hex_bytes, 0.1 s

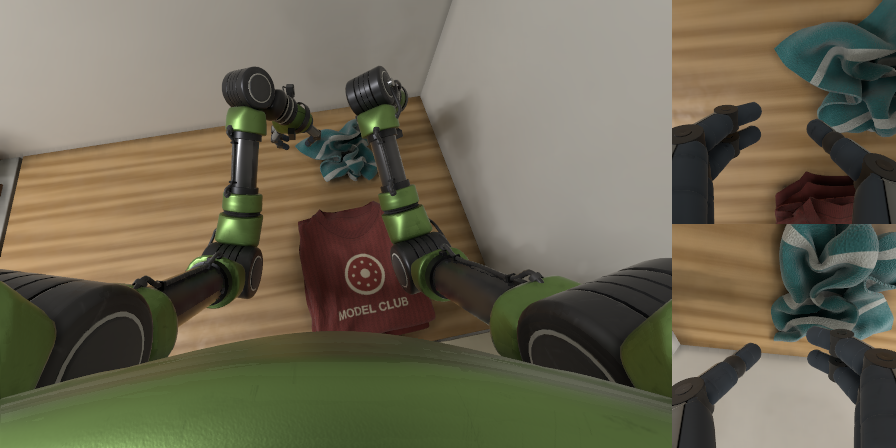R 107 655 561, -11 93 34, -91 5 -41, 39, tips 0 -29 145, 12 28 146, -12 28 147. L -102 655 495, -4 98 22, 100 4 1, 39, tips 0 29 145, 12 -28 146, -12 -28 147. Base. Head 0 68. Camera 801, 0 93 37, 100 0 0

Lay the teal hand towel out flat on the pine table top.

7677E68628048267E2AEA80080080080080080080080080087981184D7FC7D8801AFD800800800800800800800800800800800800800800
